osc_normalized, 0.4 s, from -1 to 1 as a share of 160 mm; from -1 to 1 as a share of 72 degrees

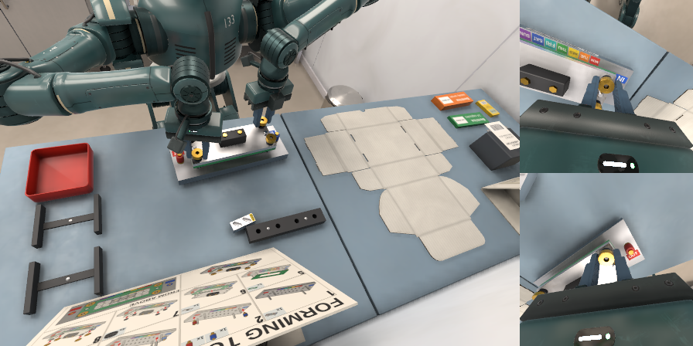R 405 -132 937, -2 1 -100, -44 -90 0, 26. L 358 68 936, 0 0 -100, -6 100 0, 26. Base. Camera 769 -238 1440, -43 36 -83, 45 88 16

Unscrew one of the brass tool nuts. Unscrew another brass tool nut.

[0.001, 0.001, 0.002, 0.003, -0.013, 0.695, 0.73, 0.003, 0.003, 0.001, -0.001, -0.007, 0.698, 0.73, 0.000, 0.000, 0.000]
